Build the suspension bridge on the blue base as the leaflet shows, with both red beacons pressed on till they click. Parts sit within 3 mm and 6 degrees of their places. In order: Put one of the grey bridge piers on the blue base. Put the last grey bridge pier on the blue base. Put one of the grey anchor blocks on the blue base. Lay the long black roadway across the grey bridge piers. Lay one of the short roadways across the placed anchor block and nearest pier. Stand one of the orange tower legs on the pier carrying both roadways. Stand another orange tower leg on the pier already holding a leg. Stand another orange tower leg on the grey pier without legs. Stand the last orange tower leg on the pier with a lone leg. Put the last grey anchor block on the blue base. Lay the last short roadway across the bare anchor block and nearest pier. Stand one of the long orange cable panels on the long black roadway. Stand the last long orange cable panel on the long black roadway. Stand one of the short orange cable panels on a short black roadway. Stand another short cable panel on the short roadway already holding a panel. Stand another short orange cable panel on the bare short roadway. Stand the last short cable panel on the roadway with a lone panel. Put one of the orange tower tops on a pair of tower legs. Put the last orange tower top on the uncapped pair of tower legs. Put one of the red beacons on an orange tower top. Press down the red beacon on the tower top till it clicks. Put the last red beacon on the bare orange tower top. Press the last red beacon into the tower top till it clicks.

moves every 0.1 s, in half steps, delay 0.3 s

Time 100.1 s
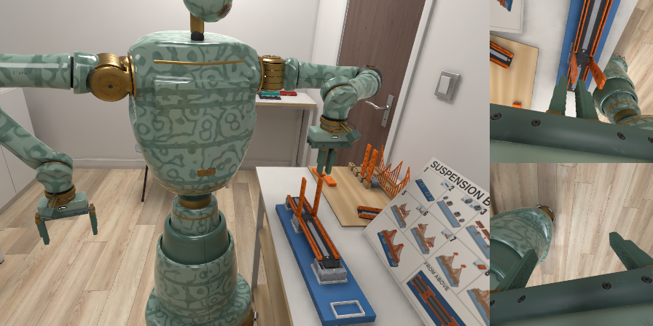C526 R383650419500600500409500459110e342536418 L561593440500600500401500485014e600541504

L576512597502502500500
L574512595
L576512597502502498500
L576512597e443510596
L576512597500502500500e439516587
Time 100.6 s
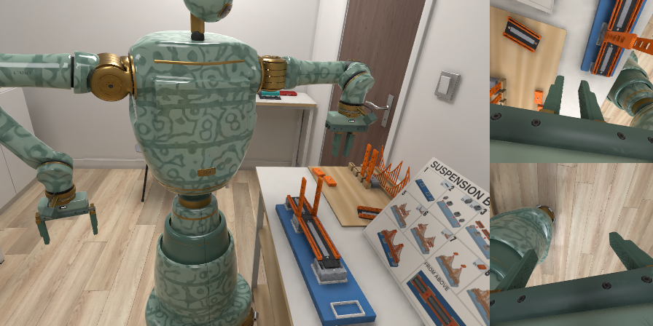C526 R383650419500600500409500459110e342536418 L580593463499600500401499487024e592542538

L576514597500502500500e442518570
L576512595502502498500e447516559
L576512597502502498500e453516546
L576512597e459518537
L576512597500502498500e464522528
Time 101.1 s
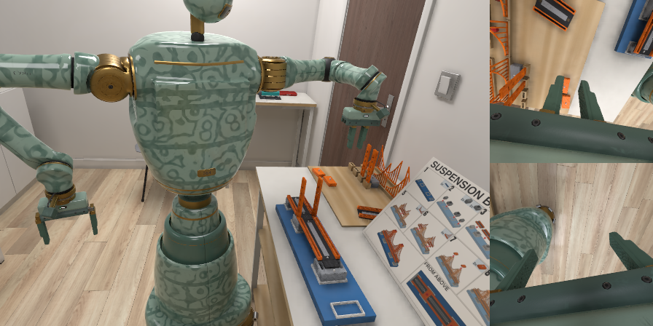C526 R383650419500600500409500459110e342536418 L599597488499600500401499489024e577546559

L574512594e475520518
L569512588502502500500e483522511
L553516568
L533528543
L515526520
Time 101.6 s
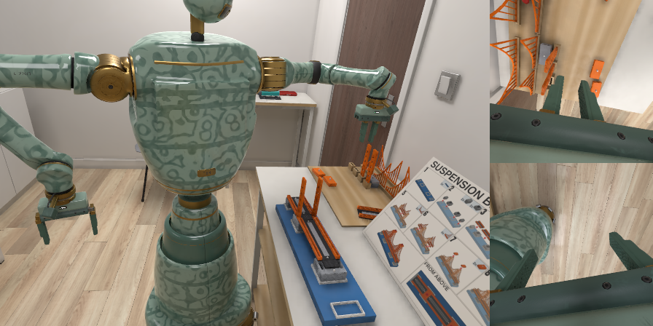C526 R383650419500600500409500459110e342536418 L620600514499600499400499491024e569551565

hold
hold
L500498500500500498500
hold
hold
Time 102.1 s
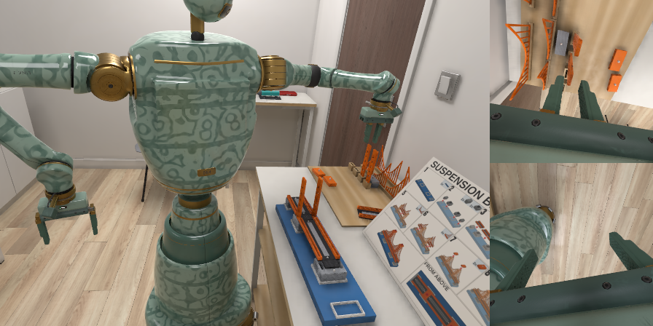C526 R383650419500600500409500459110e342536418 L624605520499600500400499491024e568553565

L502510498
L504528497500502500500
L504544497e501524494
L502554500
L500558500
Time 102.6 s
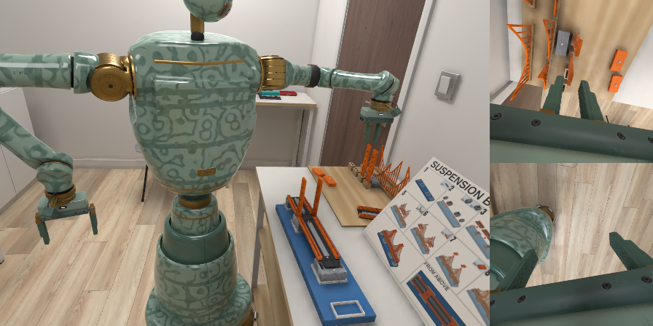C526 R383650419500600500409500459110e342536418 L625606520500600500400500491024e568554565

L500558502
L500548500e497520496
L500540500e497520496
L500524500e498512498
Le498510498
